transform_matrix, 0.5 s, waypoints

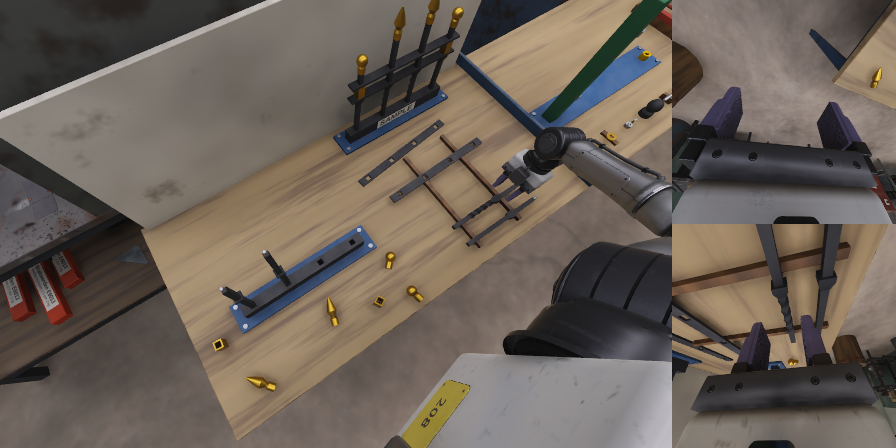R 158 -649 95, 6 27 -96, -98 21 0, 40. L 304 461 273, 0 0 -100, 0 -100 0, 94. Base. Head -45 69. Camera 200 -40 851, 26 -26 -93, -71 -71 0
right matrix: -0.198 -0.978 0.059 0.158 -0.941 0.207 0.269 -0.649 -0.275 -0.002 -0.961 0.095; gripper: 0.040
left matrix: 1.000 0.000 0.000 0.304 0.000 -1.000 0.000 0.461 0.000 0.000 -1.000 0.273; gripper: 0.094
base: 0.000 0.000 0.000
head: -0.783 1.196

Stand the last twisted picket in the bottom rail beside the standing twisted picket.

right matrix: -0.189 -0.980 0.055 0.164 -0.943 0.197 0.267 -0.617 -0.273 -0.002 -0.962 0.051
head: -0.780 1.196
